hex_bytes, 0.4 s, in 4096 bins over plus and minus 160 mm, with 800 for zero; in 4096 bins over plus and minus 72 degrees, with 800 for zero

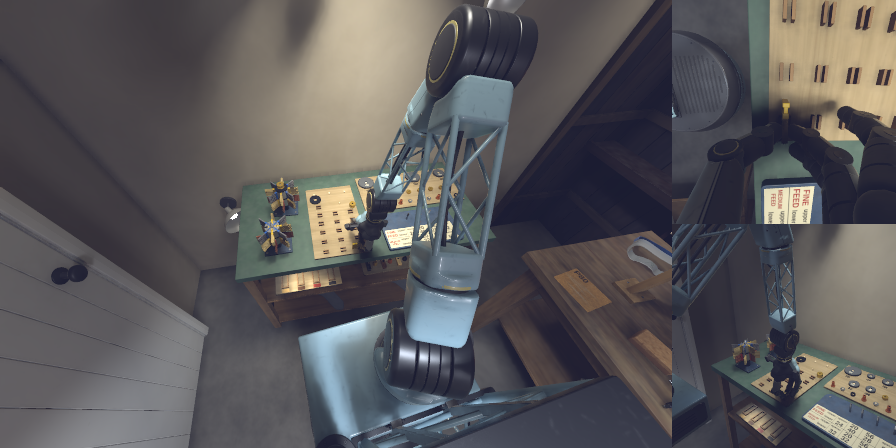R 113 851 569, -13 99 7, -16 -9 98, 3, tips 0 -13 176, 30 79 178, 0 13 178, -30 19 178. Camera 904, 0 79 62, 100 0 0

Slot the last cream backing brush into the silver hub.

8B384C5DB80B80979DFFF800800800800800800800800800800800800
